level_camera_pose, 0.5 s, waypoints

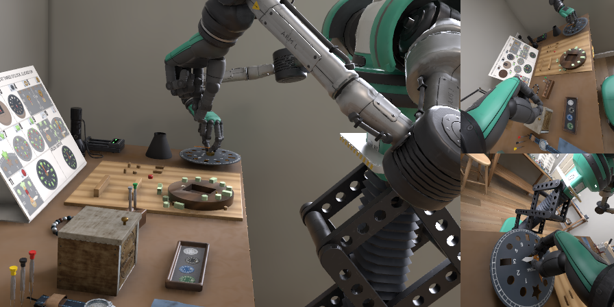R -26 371 1448, 5 99 -16, 75 -14 -65, 5, tips 15 39 123, 23 59 124, 6 60 124, -10 43 56, -22 42 50. L -37 144 777, 0 100 0, 59 0 -81, 0, tips 14 -41 123, 18 -52 126, 6 -44 68, -10 -42 60, -21 -40 54. Base. Camera 1206, 2 26 97, 100 -10 0
R493593612505599484575486435005t500500500i500500500m500500500r500500500l500500500 L491536444500600500559500419000t500500500i500500500m500500500r500500500l500500500 B500500500

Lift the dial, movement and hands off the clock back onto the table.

R494595620506599486576487436000t500512496i499493497m500493497l501498502 L491536444501600500559500419000t500497500i501503500m500500499l500500499 B500500501
